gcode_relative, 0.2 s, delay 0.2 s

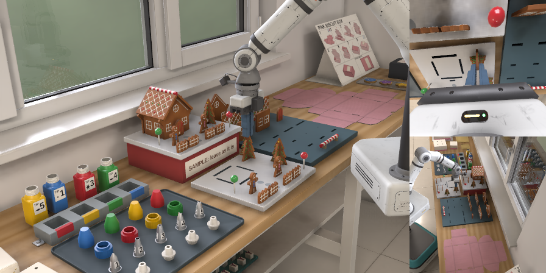R 229 502 105, 0 0 -100, 73 -68 0, 6. Base. Camera -1150 702 639, 93 -5 -36, -7 -100 -4

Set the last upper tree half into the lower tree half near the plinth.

G91 G1 X0.1 Y0.2 Z-1.2 A0.0 B0.0 C0.0 S6.0
